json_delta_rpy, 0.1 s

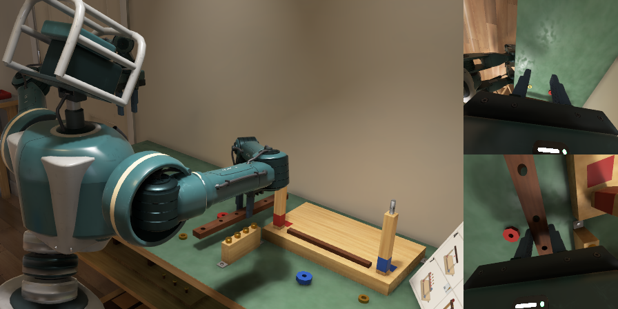R 545 -34 59, 0 0 -100, -8 -100 0, 31. L 400 330 335, -1 1 -100, 100 -2 -1, 39. Base. Camera -477 -886 764, 70 62 -36, 67 -74 2

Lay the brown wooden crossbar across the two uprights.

{"right": {"position": {"x": 7.8, "y": -6.8, "z": 27.2}, "rotation": {"roll": 0.1, "pitch": 0.0, "yaw": -3.3}, "grip": 0.00}}
